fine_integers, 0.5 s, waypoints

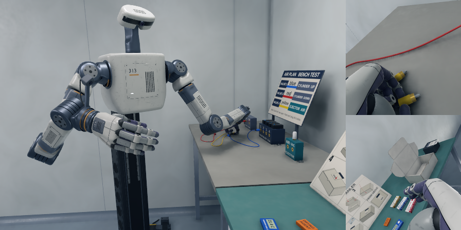R 588 -220 294, 22 93 -31, 97 -24 -3, 96, tips 15 -12 123, 21 106 124, 4 106 125, -13 107 122, -28 104 102. L 9 717 -5, -9 30 -95, 96 28 0, 3, tips 18 -33 106, 18 -57 107, 7 -43 73, -10 -40 65, -21 -39 59. Base. Camera 1140 -496 442, -83 53 -18, 55 83 -4
58818,-21985,29409,-16488,-12549,-11707,9600,1493,-1202,12307,2112,10563,12425,394,10632,12533,-1255,10667,12163,-2811,10436,10223,870,71741,-459,-17273,-22961,-2744,264,1775,-3266,10559,1849,-5723,10737,660,-4337,7304,-955,-3985,6460,-2121,-3880,5867,0,0,0

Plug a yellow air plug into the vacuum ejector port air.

58832,-21981,29403,-16490,-12548,-11705,9600,1492,-1200,12307,2112,10562,12425,393,10631,12533,-1256,10666,12164,-2812,10435,10223,1246,71547,898,-17420,-22584,-3205,0,1794,-3876,10333,1924,-5015,10415,661,-4343,6714,-947,-3979,5884,-2009,-3981,5438,0,0,-5
